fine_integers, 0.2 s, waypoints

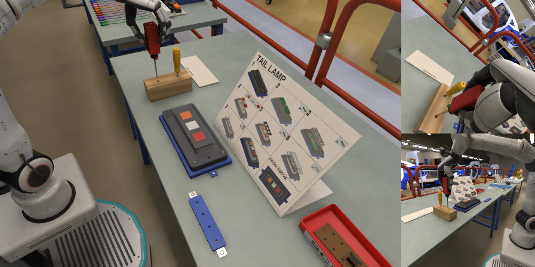R 586 173 1100, 3 -14 -99, 97 -25 7, 36, tips 19 43 175, 31 98 178, 6 102 179, -18 93 173, -39 96 155. Base. Camera 230 -675 1533, 39 58 -72, 83 -56 0
58642,17271,110008,23810,18402,-904,3599,1862,4260,17495,3055,9821,17836,642,10155,17864,-1790,9314,17262,-3899,9648,15511,0,0,0

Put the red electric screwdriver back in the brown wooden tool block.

58648,17264,109884,23758,18364,-946,2094,2151,7439,16311,2942,7636,17228,652,8967,17508,-1791,9311,17265,-3896,9694,15508,-5,-8,-1
